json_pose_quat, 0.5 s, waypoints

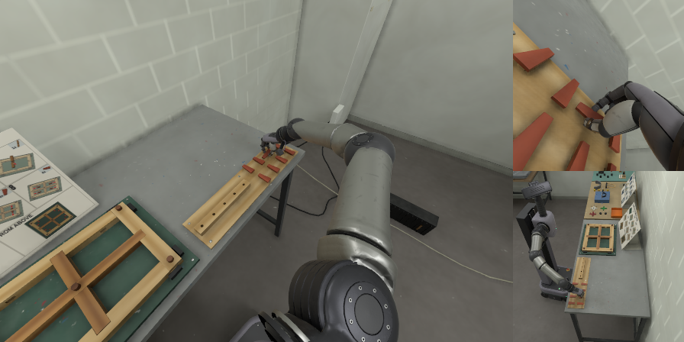R 524 -508 18, 8 1 -100, 99 9 8, 6, tips 13 26 104, 13 53 106, 6 37 58, -8 35 51. Base. Head -43 48. Camera 108 -57 588, 49 -46 -74, -68 -73 0
{"arm": {"position": [0.524, -0.508, 0.018], "rotation": [0.029, 0.672, 0.739, 0.030], "gripper": 0.006, "thumb": [0.013, 0.026, 0.104], "index": [0.013, 0.053, 0.106], "middle": [0.006, 0.037, 0.058], "ring": [-0.008, 0.035, 0.051]}, "base": [0.000, 0.000, 0.000], "head": [-0.754, 0.839]}

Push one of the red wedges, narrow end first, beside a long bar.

{"arm": {"position": [0.525, -0.508, 0.063], "gripper": 0.000, "thumb": [0.013, 0.031, 0.103], "index": [0.014, 0.048, 0.104]}}
